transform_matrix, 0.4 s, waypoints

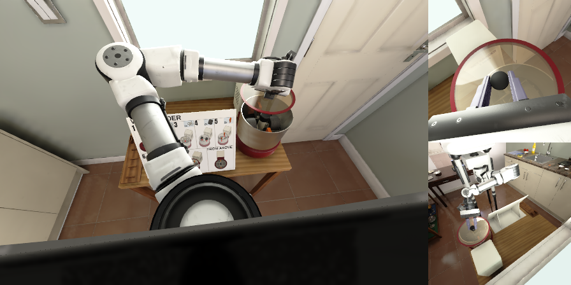R 698 -282 1054, 65 -31 -70, -43 -90 0, 33. Base. Head -6 58. Camera 238 -8 1432, 52 -6 -85, -11 -99 0
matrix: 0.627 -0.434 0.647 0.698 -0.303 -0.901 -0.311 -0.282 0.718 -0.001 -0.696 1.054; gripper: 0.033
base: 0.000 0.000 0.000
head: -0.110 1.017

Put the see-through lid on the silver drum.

matrix: 0.626 -0.455 0.634 0.651 -0.318 -0.891 -0.325 -0.282 0.712 0.001 -0.702 1.025; gripper: 0.000
head: -0.111 1.013
